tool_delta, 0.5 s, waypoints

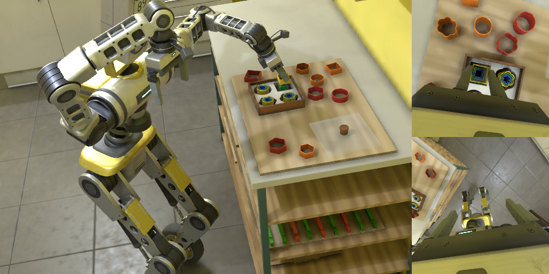R -182 831 1256, 0 100 0, -53 0 -85, 110. L 154 1165 1779, 44 89 7, 16 0 -99, 37. Base. Camera 1247, -7 62 78, 99 11 0

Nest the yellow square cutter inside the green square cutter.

R500500500 L496501502500499500497
